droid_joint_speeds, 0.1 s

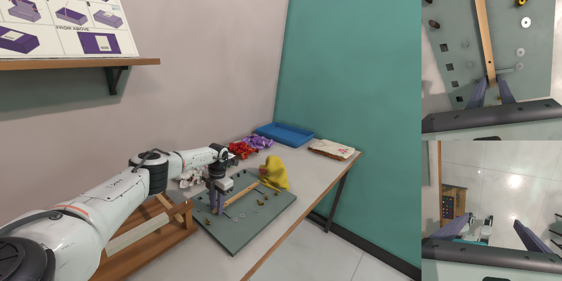R joints 134 32 -106 94 -53 97 -121, 416 -145 416, 0 0 -100, 0 -100 0, 128. L joints 71 45 -82 35 -93 76 -11, 555 516 35, 0 0 -100, -1 -100 0, 31. Torso joints 394. Base. Head 49 24. Camera 131 69 617, 60 69 -41, 75 -66 0

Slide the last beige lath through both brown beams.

[0.00, 0.00, 0.00, 0.00, 0.00, 0.00, 0.00, 0.00, 0.00, 0.00, 0.00, 0.00, 0.00, 0.00, 0.00, 1.00, 0.000, 0.000, 0.000, 0.00, 0.00, 0.00]
